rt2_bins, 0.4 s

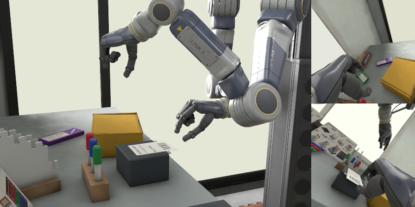R 335 170 106, 69 13 -71, 70 13 71, 10, tips 15 29 125, 15 64 125, 6 44 74, -10 40 66, -21 39 59. L 512 142 288, 10 -35 -93, -78 55 -29, 32, tips 15 -15 124, 15 -79 125, 6 -44 74, -10 -40 66, -22 -39 60. Base. Camera 614 1130 444, -20 -95 -25, -98 20 0

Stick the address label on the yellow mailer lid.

0 138 130 116 128 128 128 230 128 128 128 128 128 128 128 128 128 128 128 128 128 128 128 128 128 128 128 128 128 172 128 128 128 128 128 128 128 128 128 128 128 128 128 128 128 128 128 128
